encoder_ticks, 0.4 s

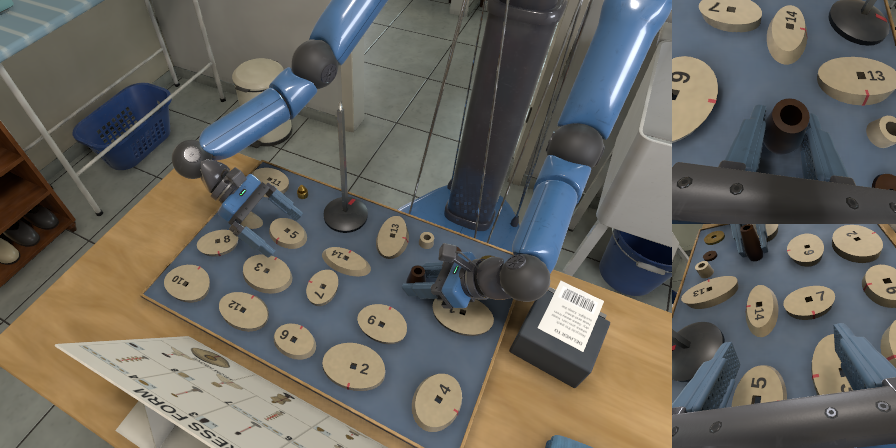R joints 21 46 39 54 -105 74, 640 -242 85, 0 84 -54, 100 0 0, 94. L joints -1 26 67 52 -91 93, 593 31 32, 0 -79 -62, -100 0 0, 37. Torso joints 653. Base. Camera 1074 161 821, -53 -33 -78, -48 88 -5
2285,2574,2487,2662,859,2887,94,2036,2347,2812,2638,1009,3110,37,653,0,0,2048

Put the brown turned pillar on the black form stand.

2286,2573,2488,2662,858,2888,94,2036,2347,2833,2639,997,3126,26,653,0,0,2048
